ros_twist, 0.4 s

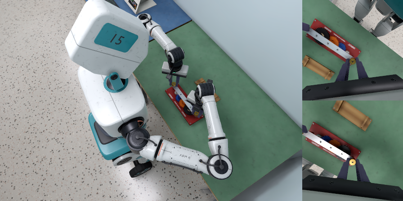R 387 -188 80, 0 0 -100, 46 -89 0, 25. L 372 32 81, 0 1 -100, -74 67 0, 25. Base. Camera 55 -450 1056, 14 41 -90, 89 -45 -7

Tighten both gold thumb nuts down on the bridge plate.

right_twist: {linear: {x: 0.000, y: 0.000, z: -0.001}, angular: {x: 0.00, y: 0.00, z: -2.09}}
right_gripper: {position: 0.000}
left_twist: {linear: {x: 0.000, y: 0.000, z: 0.000}, angular: {x: 0.00, y: 0.00, z: -2.09}}
left_gripper: {position: 0.000}
cmd_vel: {linear: {x: 0.000, y: 0.000}, angular: {z: 0.000}}
